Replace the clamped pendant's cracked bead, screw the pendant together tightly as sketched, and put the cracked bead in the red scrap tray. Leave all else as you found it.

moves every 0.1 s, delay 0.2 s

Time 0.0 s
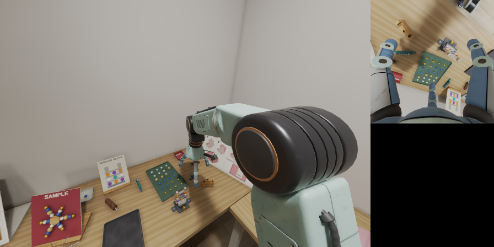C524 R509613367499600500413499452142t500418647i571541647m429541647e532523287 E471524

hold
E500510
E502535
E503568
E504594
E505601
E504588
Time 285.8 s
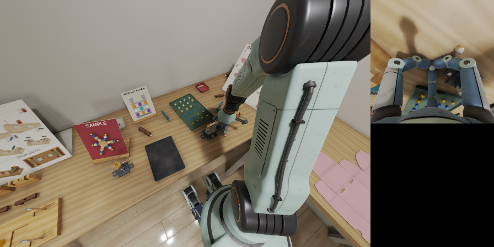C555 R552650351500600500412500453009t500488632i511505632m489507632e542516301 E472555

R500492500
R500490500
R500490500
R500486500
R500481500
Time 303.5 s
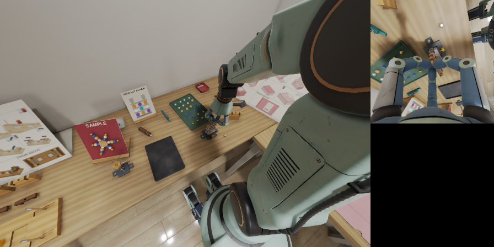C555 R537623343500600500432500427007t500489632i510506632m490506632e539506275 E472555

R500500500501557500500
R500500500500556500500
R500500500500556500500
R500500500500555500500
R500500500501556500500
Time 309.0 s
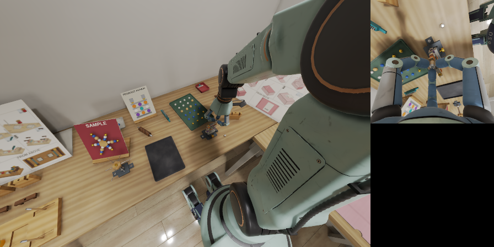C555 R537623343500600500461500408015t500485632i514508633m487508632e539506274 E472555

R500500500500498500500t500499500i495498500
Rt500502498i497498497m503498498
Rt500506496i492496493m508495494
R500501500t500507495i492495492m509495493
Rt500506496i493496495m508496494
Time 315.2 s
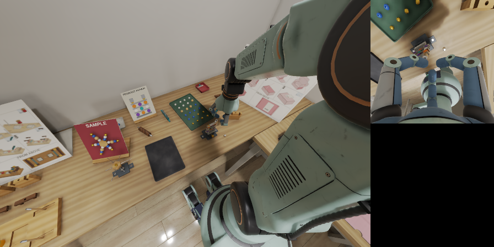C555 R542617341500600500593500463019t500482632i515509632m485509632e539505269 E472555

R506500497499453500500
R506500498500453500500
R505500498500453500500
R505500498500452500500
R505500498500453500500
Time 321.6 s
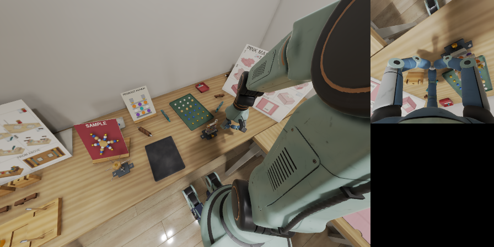C555 R552621337500600501414499552009t500488632i511506632m489506632e539505268 E472555

R459496502500481500500
R462501502499479500500
R468503502499481501500
R479509501500487501500
R489514500
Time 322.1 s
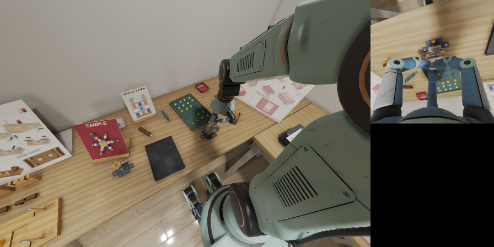C555 R534616337501600500403501525009t500488632i511506632m489506632e540504265 E472555

R496513500
R499508501
R500504500
hold
hold
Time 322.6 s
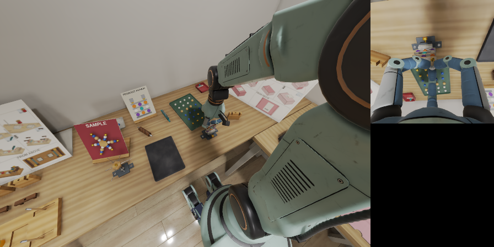C555 R528621338500600500401500514009t500488632i511506632m489506632e539505270 E472555

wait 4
R500501500
R500502500
R500503500
R500503500
R500503499
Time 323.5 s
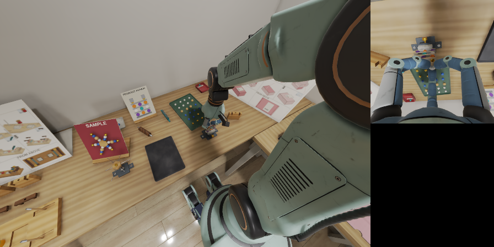C555 R528622338500600500401500514009t500488632i511506632m489506632e539505270 E472555

R500503499
R500503500i497497498
hold
R500502500
R500503500
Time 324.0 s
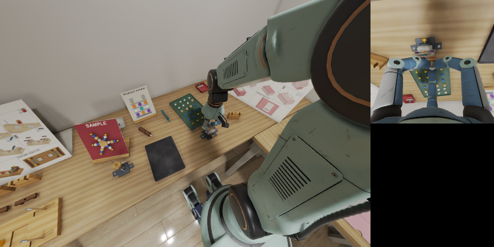C555 R528623338500600500401500514009t500488632i511506632m489506632e539505271 E472555

hold
hold
hold
R500501500500523500500t500504498i494496496m506496496
R500501500500546500500t500508496i489494492m510494492
R500501500501555500500t500508495i488493491m511493491
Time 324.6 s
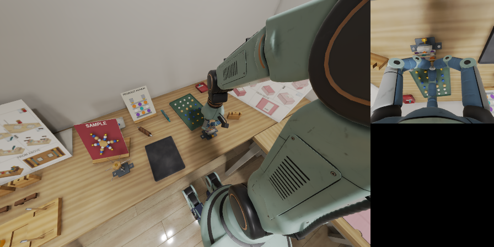C555 R528624338500600500404500527008t500488631i511505632m489506632e539505272 E472555

R500501500501553500500t500506497i491495494m508495494
R500501500500534500500t500502499i497498498m503498498
R500501500500513500500t500498500i501500500m499501500
Rt500497500i503501500m497501500
Rm498501500
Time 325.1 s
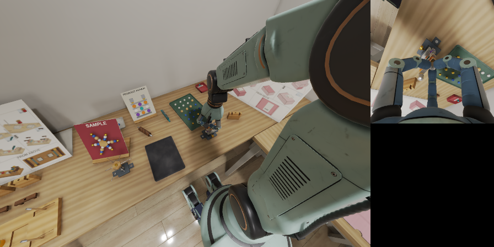C555 R528624338500600500443500582009t500488632i511505632m489506631e539505272 E472555

hold
R501500500500496500500
R501499500499477500500t500499500i500501500m499501500
R500497500499457500500t500499501i500501501m499501501
R499497500500446500500i500501501
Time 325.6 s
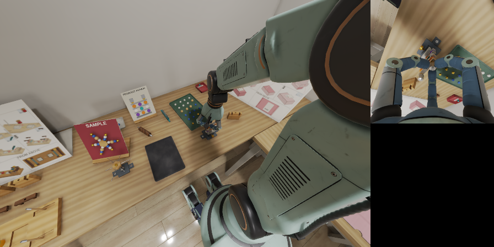C555 R528624338500600500433500574014t500485631i514506632m487507631e539505272 E472555

R500497500500444500500t500499501i501501501
R500498500500444500500
R500499501500444500500m499500500
R500500500499444500500i500501500
R500500500499445500500
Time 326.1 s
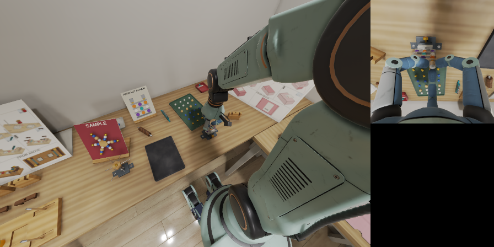C555 R528623338500600500400500491016t500484633i514508632m486508632e539505271 E472555

R500500500500445500500
R500501500500444500500
R500500500500445500500
R500500500500447500500t500505500i496497500m504498500
R500500500500467500500
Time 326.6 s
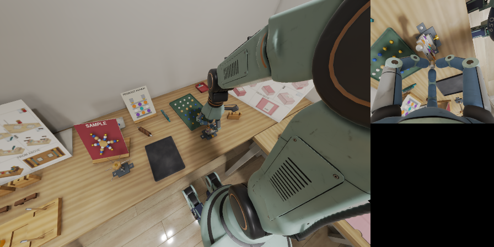C555 R528623338500600500467500406016t500484633i514508633m486508632e539505271 E472555

Rt500505500i496497500m504498500
Rt500499500i495498500m504498500
Rt500502498i497499498m502498498
Rt500506495i493496494m507496494
Rt500510493i489494490m512493490
Rt500510494i488493490m512493490
hold
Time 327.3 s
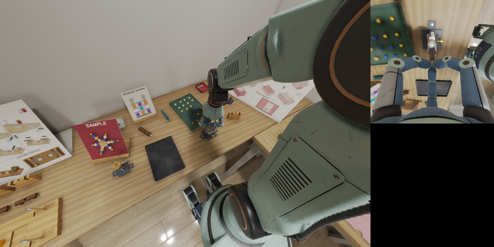C555 R528623338500600500495500400007t500489632i510506632m489506632e539505271 E472555

hold
R500500500500523500500
R500500500500546500500
R500500500500555500500
R500500500500555500500
R500500500500556500500
R500500500500556500500
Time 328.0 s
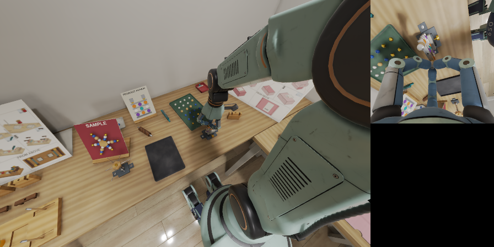C555 R528623338500600500436500423007t500489632i510506632m489506632e539505271 E472555

R500500500500555500500
R500500500501556500500
R500500500501556500500
R500500501500556500500
R500500501500556500500
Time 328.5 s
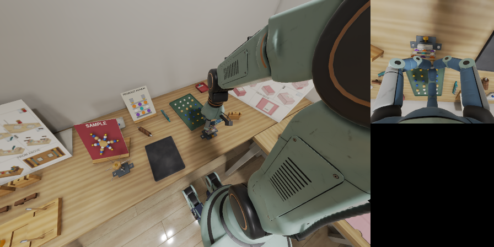C555 R528623338500600500401500517007t500489632i510506632m489506632e539505271 E472555

R501500501500557500500
R501500500500557500500
R501500500500556500500
R501500500501556500500
R501500500501555500500
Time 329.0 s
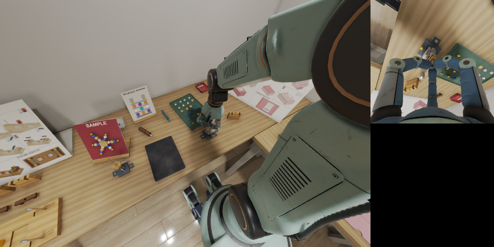C555 R528623338500600500466500594007t500489632i510505632m490506632e539505271 E472555

R501500500500556500500
R501500500500556500500
R501500500501557500500
R501500500501556500500
R501500500500557500500
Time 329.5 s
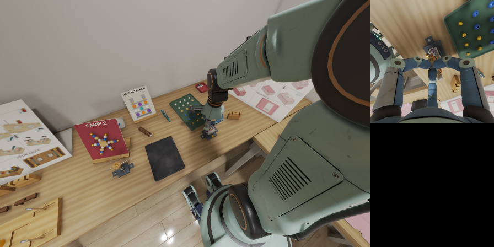C555 R528623338500600500564500577007t500489632i510505632m490506632e539505271 E472555

R501500500500557500500
R501500500501556500500
R501500500501557500500
R501500500500556500500
R501500500500557500500
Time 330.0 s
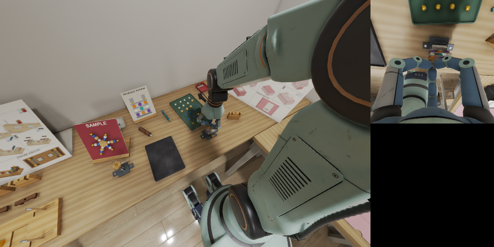C555 R528623338500600500599500484007t500489632i510505632m490506632e539505271 E472555

R500500500501556500500
R500500500501552500500t500506496i490495492m509494493
R500500500500533500500t500502499i496498498m503498498
R500500500500509500500t500499500i501500500m499500500
R500500500500479500500t500497500i503502500m497502500
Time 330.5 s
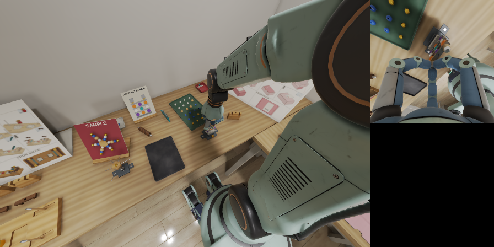C555 R528623338500600500541500409007t500489632i510505632m490506632e539505271 E472555

R500500500500456500500t500497500
R500500500500445500500
R500500500499443500500m499500500
R500500500499444500500t500499500
R500500500500444500500
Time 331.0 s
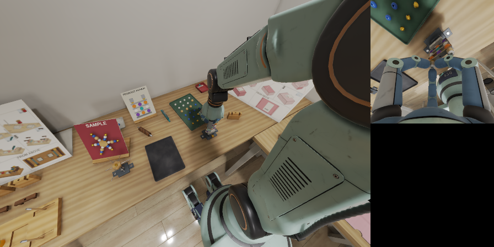C555 R528623338500600500585500448013t500486632i512507632m487508632e539505271 E472555

R500500500500444500500
R500500500500444500500
R500500500499443500500
R501500500499444500500
R500500500500444500500
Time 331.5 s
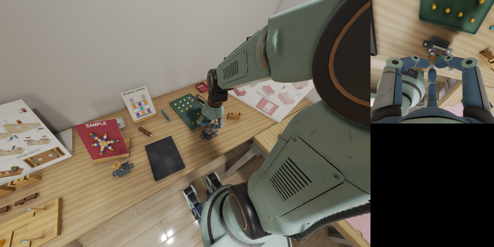C555 R528623338500600500588500547014t500485632i513507632m487508632e539505271 E472555

R500500500500444500500
R500500500499444500500
R500500500499443500500
R500500500500444500500
R500500500500444500500m500501501
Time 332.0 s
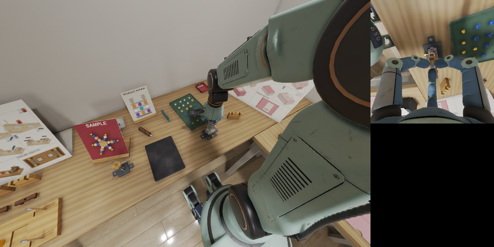C555 R528623338500600500503500600014t500485632i513507632m487507632e539505271 E472555

R500500500500445500500
R500500500499443500500
R500500500499444500500
R500500500500445500500
R500500500500444500500
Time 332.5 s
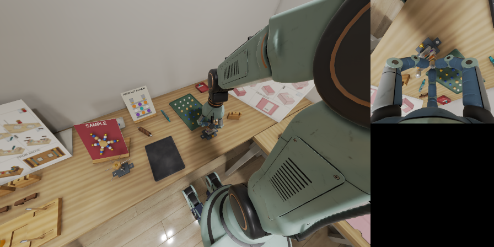C555 R528623338500600500415500552014t500485632i513507632m487508633e539505271 E472555

R500500500500444499500
R500500500500444499500
R500500500500445500500
R500500500499445500500
R500501500499443500500
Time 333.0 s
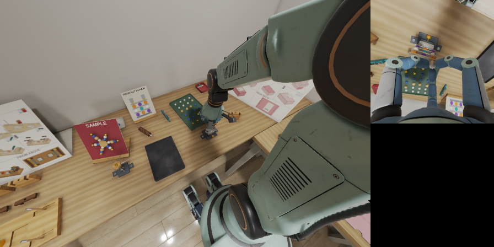C555 R528623338500600500412500453014t500485632i513507632m487508633e539505271 E472555

R500500500500443500500
R500500500500447500500t500505500i496498500m504497500
R500500500500467500500
R500500500500487500500i496498500m504497500
Rt500500499i499500500m501499499
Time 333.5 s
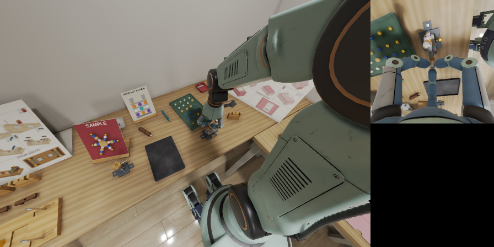C555 R528623338500600500491500400011t500487632i512507632m488507633e539505271 E472555

Rt500503497i495497496m506497495
Rt500507495i490494492m511494491
Rt500510493i488493489m513493489
R500500500500504500500t500509494i488493490
R500500500500523500500
R500500500500544500500
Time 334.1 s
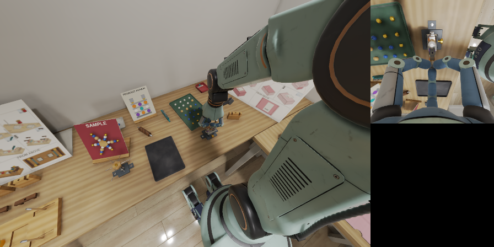C555 R528623338500600500495500400007t500488632i510506632m490506632e539505271 E472555

R500500500500554500500
R500500500500555500500
R500500500501557500500
R500500500501557500500
R500500500500556500500
